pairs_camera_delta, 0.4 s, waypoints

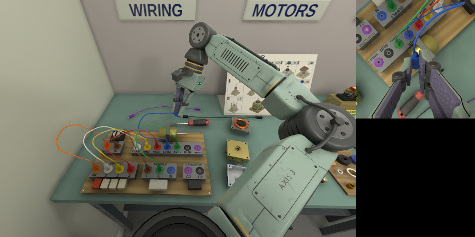R 3 -30 525, -30 86 42, -72 -49 50, 10. Base. Camera 503, 0 -73 -69

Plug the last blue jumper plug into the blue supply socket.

position x=+41 y=+78 z=-61 rotation rx=-11.0 ry=+2.6 rz=+21.4 grip=-10 | base forward=+0 left=+0 turn_left=+0.0
